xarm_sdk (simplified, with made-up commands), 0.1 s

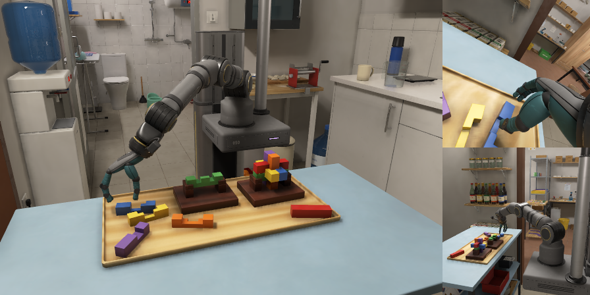R 515 -468 870, 26 -3 -97, -26 -96 -4, 49, tips 13 8 104, 18 70 105, 3 71 105. Base. Camera 1279 -461 1274, -89 29 -35, 31 95 0
arm.set_servo_cartesian([514.5, -467.6, 870.2, -177.6, -14.7, -15.7])
arm.set_gripper_position(522)
arm.move_thumb(13.1, 8.4, 104.4)
arm.move_index(17.8, 70.4, 105.5)
arm.move_middle(3.5, 70.7, 105.4)
base.move(0.0, 0.0, 0.0)

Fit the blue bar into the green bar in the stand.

arm.set_servo_cartesian([519.2, -468.7, 857.1, -176.9, -15.1, -15.9])
arm.set_gripper_position(526)
arm.move_thumb(13.2, 8.1, 104.5)
arm.move_index(17.7, 70.5, 105.6)
arm.move_middle(3.4, 70.8, 105.4)
base.move(0.0, 0.1, 0.0)
